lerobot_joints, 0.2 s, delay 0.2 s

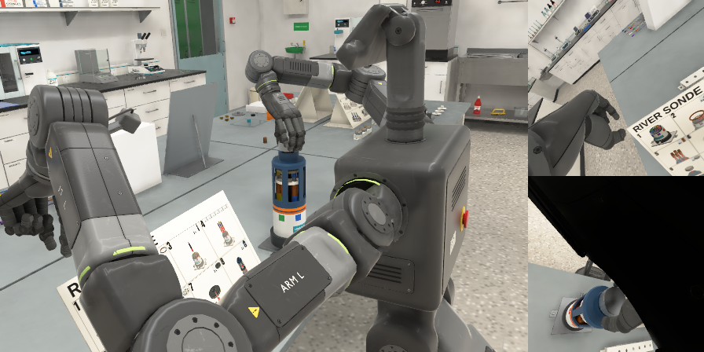R joints 120 47 -100 87 143 -115 -107, 381 -249 305, 0 0 -100, -93 38 0, 63, tips 15 8 125, 21 85 126, 4 86 126, -12 86 122, -27 88 109. L joints 141 89 -100 111 90 -90 22, 382 440 332, 0 0 -100, -100 0 0, 9, tips 15 -30 124, 15 -65 125, 6 -43 74, -10 -40 66, -22 -39 60. Torso joints 262. Base. Camera -161 747 626, 50 -80 -34, -85 -52 -3
{"right_j1.pos": 120.0, "right_j2.pos": 47.4, "right_j3.pos": -100.1, "right_j4.pos": 87.2, "right_j5.pos": 143.1, "right_j6.pos": -114.8, "right_j7.pos": -106.8, "right_grip.pos": 65, "right_thumb_x.pos": 15.0, "right_thumb_y.pos": 7.7, "right_thumb_z.pos": 124.5, "right_index_x.pos": 20.6, "right_index_y.pos": 85.2, "right_index_z.pos": 125.8, "right_middle_x.pos": 4.4, "right_middle_y.pos": 85.6, "right_middle_z.pos": 125.6, "right_ring_x.pos": -12.5, "right_ring_y.pos": 85.9, "right_ring_z.pos": 121.7, "right_little_x.pos": -27.3, "right_little_y.pos": 88.1, "right_little_z.pos": 108.9, "left_j1.pos": 141.4, "left_j2.pos": 89.1, "left_j3.pos": -100.5, "left_j4.pos": 111.4, "left_j5.pos": 90.3, "left_j6.pos": -90.2, "left_j7.pos": 22.2, "left_grip.pos": 10, "left_thumb_x.pos": 15.3, "left_thumb_y.pos": -29.6, "left_thumb_z.pos": 124.4, "left_index_x.pos": 15.5, "left_index_y.pos": -64.8, "left_index_z.pos": 125.1, "left_middle_x.pos": 6.3, "left_middle_y.pos": -43.4, "left_middle_z.pos": 73.9, "left_ring_x.pos": -9.5, "left_ring_y.pos": -40.0, "left_ring_z.pos": 65.8, "left_little_x.pos": -21.6, "left_little_y.pos": -39.4, "left_little_z.pos": 59.7, "t1.pos": 261.6, "forward.pos": 0.0, "left.pos": 0.0, "turn_left.pos": 0.0}

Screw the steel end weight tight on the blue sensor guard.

{"right_j1.pos": 120.0, "right_j2.pos": 47.4, "right_j3.pos": -100.2, "right_j4.pos": 87.2, "right_j5.pos": 143.1, "right_j6.pos": -114.8, "right_j7.pos": -106.7, "right_grip.pos": 37, "right_thumb_x.pos": 15.1, "right_thumb_y.pos": 15.7, "right_thumb_z.pos": 124.6, "right_index_x.pos": 20.6, "right_index_y.pos": 80.5, "right_index_z.pos": 125.8, "right_middle_x.pos": 4.4, "right_middle_y.pos": 80.6, "right_middle_z.pos": 125.7, "right_ring_x.pos": -12.4, "right_ring_y.pos": 77.0, "right_ring_z.pos": 121.7, "right_little_x.pos": -27.2, "right_little_y.pos": 79.3, "right_little_z.pos": 109.1, "left_j1.pos": 141.4, "left_j2.pos": 89.1, "left_j3.pos": -100.5, "left_j4.pos": 111.3, "left_j5.pos": 90.3, "left_j6.pos": -90.2, "left_j7.pos": 22.2, "left_grip.pos": 10, "left_thumb_x.pos": 15.5, "left_thumb_y.pos": -30.0, "left_thumb_z.pos": 124.4, "left_index_x.pos": 15.4, "left_index_y.pos": -64.6, "left_index_z.pos": 125.0, "left_middle_x.pos": 6.2, "left_middle_y.pos": -43.9, "left_middle_z.pos": 73.7, "left_ring_x.pos": -9.5, "left_ring_y.pos": -40.5, "left_ring_z.pos": 65.7, "left_little_x.pos": -21.5, "left_little_y.pos": -39.5, "left_little_z.pos": 59.7, "t1.pos": 261.6, "forward.pos": -0.2, "left.pos": 0.1, "turn_left.pos": 0.0}
